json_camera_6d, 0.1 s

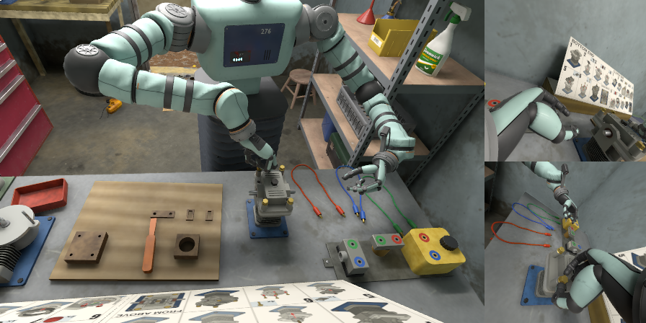R 44 19 704, -8 68 72, 88 39 -27, 9, tips 15 24 91, 15 55 92, 6 36 62. L 281 56 693, -98 20 9, -9 -72 69, 12, tips 13 -22 104, 13 -56 105, 5 -37 62. Base. Camera 678, 6 -69 -72
{"right": {"position": [0.044, 0.019, 0.704], "rotation": [0.472, -0.614, 0.632, 0.878, 0.393, -0.274], "gripper": 0.009, "thumb": [0.015, 0.024, 0.091], "index": [0.015, 0.055, 0.092], "middle": [0.006, 0.036, 0.062]}, "left": {"position": [0.281, 0.056, 0.693], "rotation": [-0.198, -0.663, -0.722, -0.086, -0.722, 0.687], "gripper": 0.012, "thumb": [0.013, -0.022, 0.104], "index": [0.013, -0.056, 0.105], "middle": [0.005, -0.037, 0.062]}, "base": [0.000, 0.000, 0.000]}

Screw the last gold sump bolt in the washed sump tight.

{"right": {"position": [0.045, 0.020, 0.703], "rotation": [0.064, -0.718, 0.693, 0.995, 0.096, 0.008], "gripper": 0.009, "thumb": [0.015, 0.024, 0.091], "index": [0.016, 0.054, 0.092], "middle": [0.006, 0.036, 0.062]}, "left": {"position": [0.281, 0.056, 0.693], "rotation": [-0.198, -0.662, -0.723, -0.086, -0.723, 0.686], "gripper": 0.012, "thumb": [0.013, -0.022, 0.104], "index": [0.012, -0.056, 0.105], "middle": [0.005, -0.037, 0.063]}, "base": [0.000, 0.000, 0.000]}
